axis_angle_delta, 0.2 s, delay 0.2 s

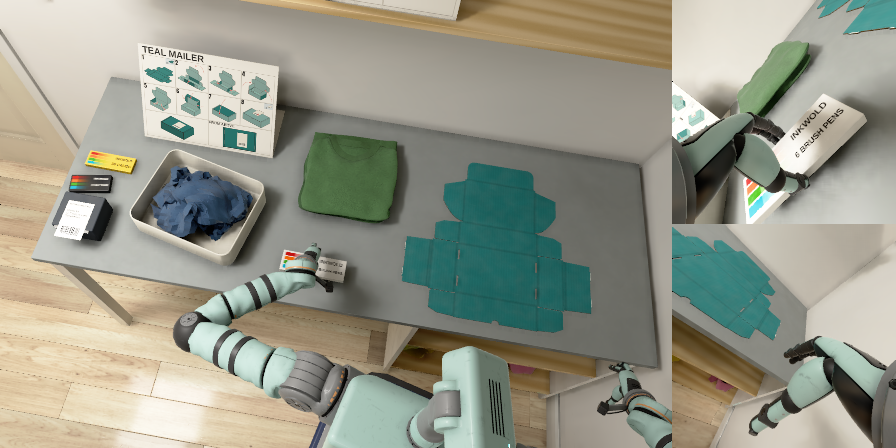R 350 -420 186, 0 0 -100, 100 0 0, 81, tips 13 -10 103, 18 89 104, 3 90 105. L 394 377 48, 0 0 -100, -98 -19 0, 56, tips 13 -8 104, 17 -77 106, 3 -76 105. Base. Camera -124 168 1496, 41 13 -90, 39 -92 5

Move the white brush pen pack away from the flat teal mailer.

right position: -0.1 0.0 0.1
left position: -2.7 2.0 -2.6; rotation: 0.26 0.96 0.12 0.1; gripper: 4.1; thumb: 0.1 -2.0 -0.3; index: 0.0 1.1 0.0; middle: 0.0 1.1 -0.1
base: 0.0 0.0 0.0
